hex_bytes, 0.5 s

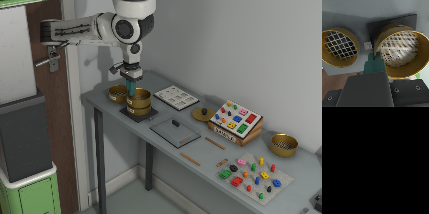R -95 992 1667, 0 100 0, 71 0 -70, 3. Base. Camera 1076, 2 54 84, 100 -4 0

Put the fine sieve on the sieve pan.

803803895800800800FF6800800800
